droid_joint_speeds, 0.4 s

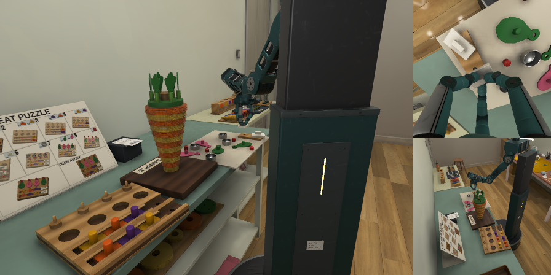R joints -23 30 70 -40 -108 -83, 515 111 855, 0 0 -100, -10 100 0, 12, tips 0 -15 152, 11 6 151, -12 7 152. Torso joints 720. Base. Camera -764 286 1185, 95 1 -30, 0 -100 -3

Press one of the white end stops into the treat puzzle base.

[-0.44, -0.62, 1.07, -0.07, 0.02, -0.74, 1.00, 0.000, 0.011, -0.005, -0.010, -0.007, -0.007, 0.009, -0.006, -0.008, 0.000, 0.000, 0.000, 0.000]
